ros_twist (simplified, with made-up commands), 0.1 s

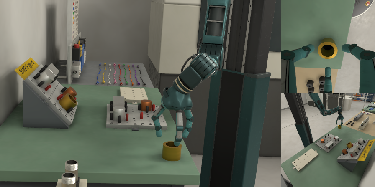R 460 160 75, 1 0 -100, -42 91 0, 78, tips 0 -47 152, 41 24 153, -41 24 152. Base. Camera 1347 939 499, -66 -71 -24, -74 67 6

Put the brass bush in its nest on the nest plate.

twist: {linear: {x: -0.001, y: 0.000, z: -0.013}, angular: {x: 0.00, y: 0.00, z: 0.00}}
gripper: {position: 0.079}
thumb: {thumb_x: 0.000, thumb_y: 0.000, thumb_z: 0.000}
index: {index_x: 0.000, index_y: 0.000, index_z: 0.000}
middle: {middle_x: 0.000, middle_y: 0.000, middle_z: 0.000}
cmd_vel: {linear: {x: 0.000, y: 0.000}, angular: {z: 0.00}}
